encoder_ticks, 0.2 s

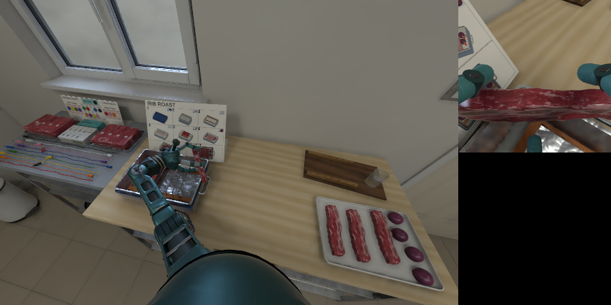R joints -41 39 59 -85 -77 -149, 598 144 123, 31 -83 -45, -89 -9 -45, 104, tips 0 -55 152, 50 29 152, -59 34 153. Torso joints 604. Base. Head 0 47. Camera 110 0 699, 68 0 -73, 0 -100 0
1585,2489,2722,1086,1172,348,104,0,-55,152,50,29,152,-59,34,153,604,0,0,2048,2048,2583

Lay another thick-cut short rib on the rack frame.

1611,2483,2843,1226,1155,274,101,0,-55,153,48,28,153,-56,32,153,604,0,0,2048,2047,2584
